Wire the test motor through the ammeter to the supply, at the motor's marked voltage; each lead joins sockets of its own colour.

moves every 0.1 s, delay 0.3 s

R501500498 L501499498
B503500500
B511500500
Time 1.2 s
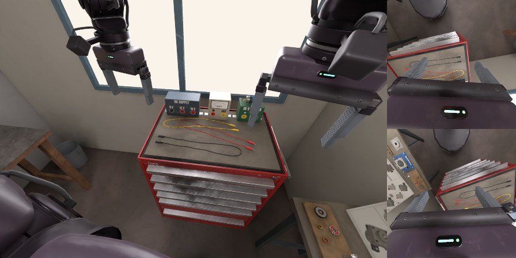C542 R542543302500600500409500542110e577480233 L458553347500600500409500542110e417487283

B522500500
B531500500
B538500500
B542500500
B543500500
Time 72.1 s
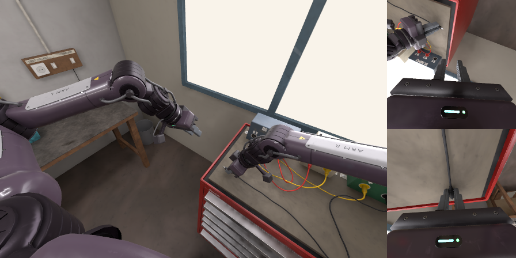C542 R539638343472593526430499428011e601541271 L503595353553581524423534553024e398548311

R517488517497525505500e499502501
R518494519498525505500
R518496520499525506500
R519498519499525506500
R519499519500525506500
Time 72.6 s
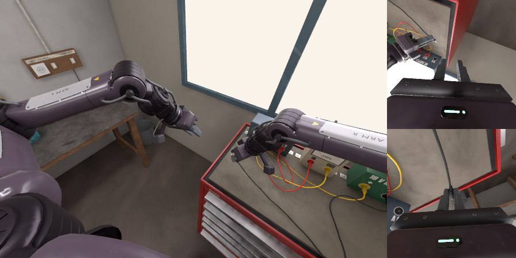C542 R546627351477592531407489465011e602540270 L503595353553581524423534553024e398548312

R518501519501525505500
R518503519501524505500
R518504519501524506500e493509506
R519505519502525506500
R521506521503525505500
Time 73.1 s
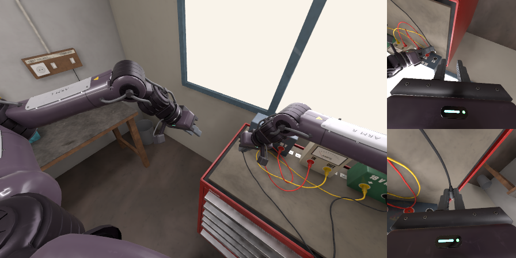C542 R556627363484590540403478512011e601546271 L503595353553581524423534553024e398548311

R521507521503523504500
R517506517502517503500
R512504511502511502500e491514506
R506502504501506501500
R503500499
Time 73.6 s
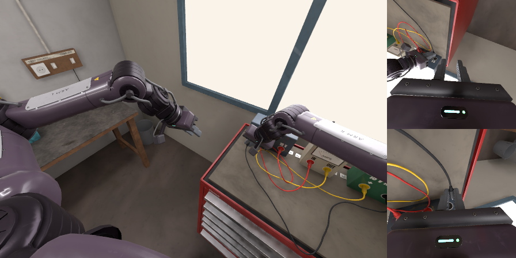C542 R567631375496588548421468552011e597552274 L503595353553581524423534553024e398548311

hold
hold
hold
hold
R502499501
R505499504
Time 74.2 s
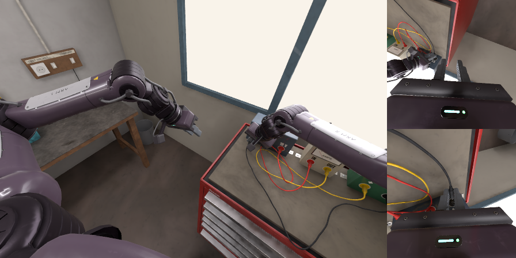C542 R570632377498587549426466558011e596554275 L503594353553581524423534553024e398548311

R505499504
R504499503
R504499502501499500500
R504499503
R505499504
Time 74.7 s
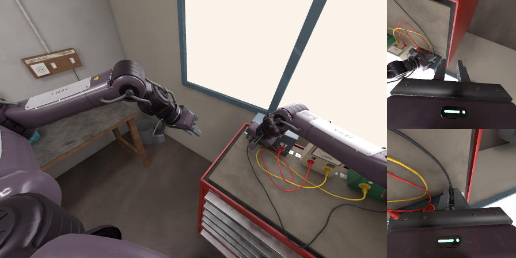C542 R571632380498587549425466557011e594554276 L503595353553581524423534553024e398548311

R506499506
R508499508
R508499509
R510499511
R511498512
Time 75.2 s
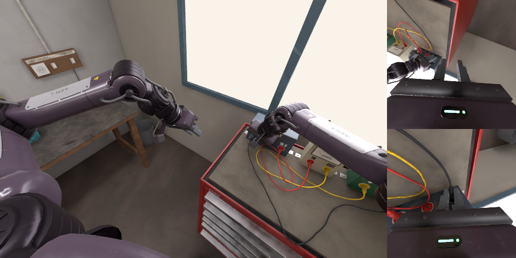C542 R573632383497588548425466557011e592555278 L504594353553581524423534553024e398548312

hold
R509498510
hold
R509499510
hold
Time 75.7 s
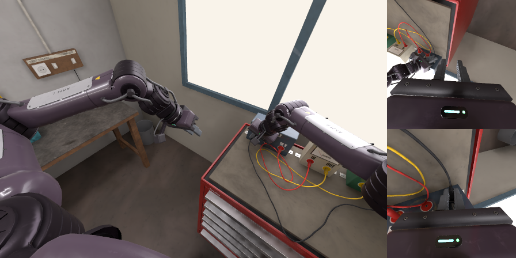C541 R575632385496588547425467557011e589555281 L504594354553581524423534553024e399549314

hold
R507499507
R504499503
R501499500503501499500
R499498498
R499498497
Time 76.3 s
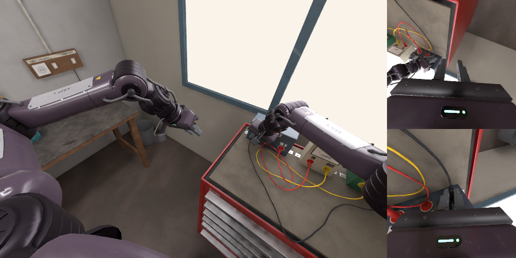C542 R575632384497588548425466557011e591555279 L504595354553581524423534553024e399549313

hold
hold
hold
R499498498500500500523
hold
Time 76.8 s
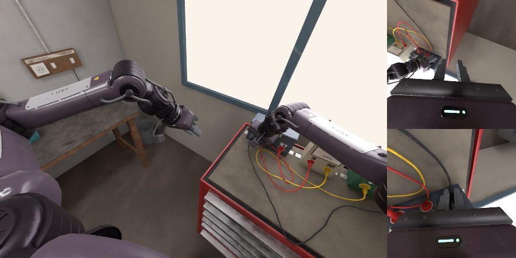C542 R574632383498587549425466557011e592555277 L503595352553582524423534553024e398548311

hold
R499498497
hold
hold
R501498497
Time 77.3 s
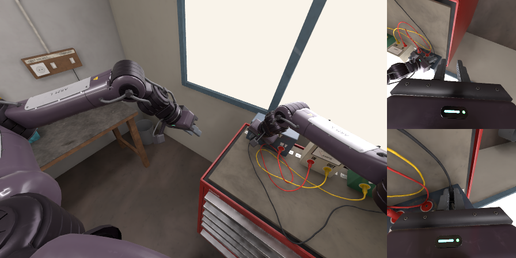C542 R573632383498587549425466557023e592555277 L503595352553581524423534553024e397548311

R500492492
R499483484
R497476475501498500500e521487487
R498472468502495499500e527484480
R499469462503491498500
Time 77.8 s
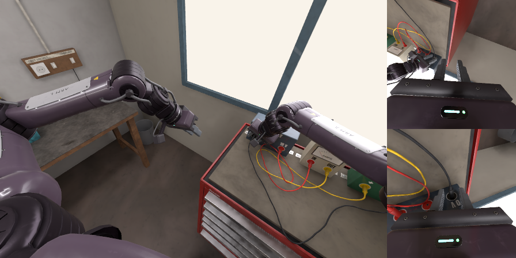C542 R573628379498587549425466557034e596553274 L503595352553581524423534553024e398548311

R501468457504487497500
R501468455505486497500
R501471456505486498500
R501477466504489499500e519490469
R501485478503493499500e511492479
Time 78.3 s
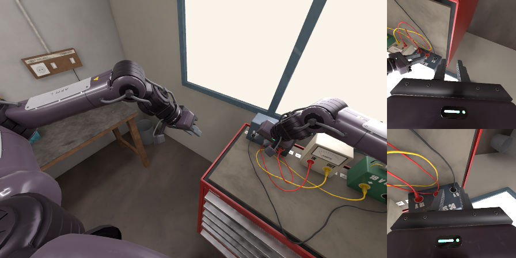C542 R572612359492584554415466540034e615546257 L503595353553581524423534553024e398548311

R500493490501496500500e504498492
R499498497e500500500
Re499500502
hold
hold
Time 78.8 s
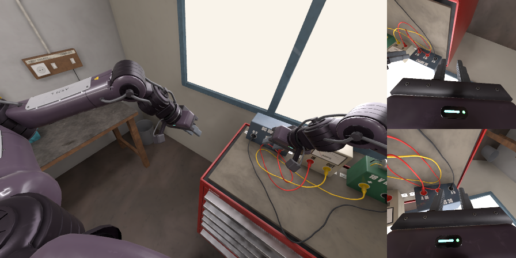C542 R573605349486581556410466528034e621543246 L503595353553581524423534553024e398548312

hold
R501499498
hold
hold
hold
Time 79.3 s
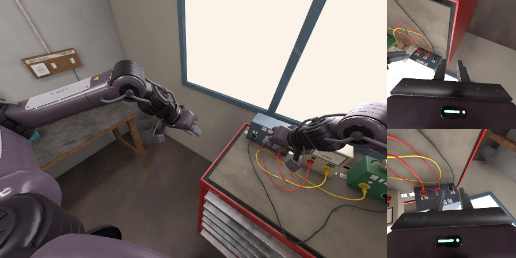C542 R573604349486581556410466528034e621542246 L503594353553581524423534553024e398548312

hold
hold
hold
hold
hold
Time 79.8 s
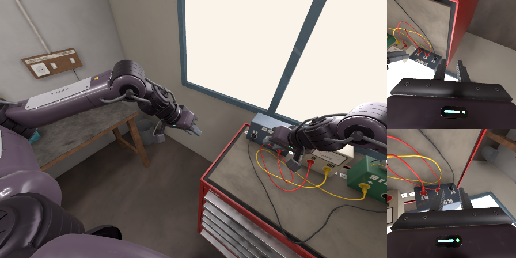C542 R573604349486581556410466528034e621542246 L503595353553581524423534553024e398548312

hold
hold
hold
hold
hold
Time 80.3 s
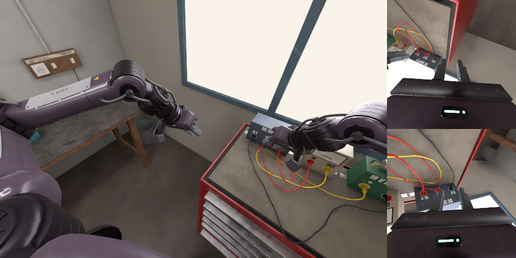C542 R573604349486581556410466528034e621542246 L503595353553581524423534553024e398548312

done
